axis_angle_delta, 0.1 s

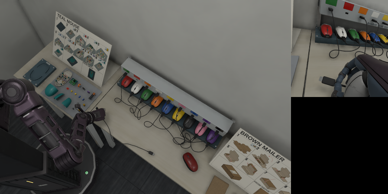R 145 -391 47, 40 8 -91, 18 -98 -1, 0, tips 15 32 91, 16 43 92, 6 37 57, -8 35 51, -18 34 46. Base. Camera -391 -543 1293, 42 -9 -90, -17 -99 2

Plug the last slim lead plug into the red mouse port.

position: 0.1 0.1 0.0; rotation: -0.94 0.35 -0.04 0.1; thumb: 0.0 0.3 -0.1; index: 0.0 -0.4 -0.2; middle: 0.0 0.0 0.0; ring: 0.0 0.0 0.0; little: 0.0 0.0 -0.1
base: 0.4 0.5 0.0
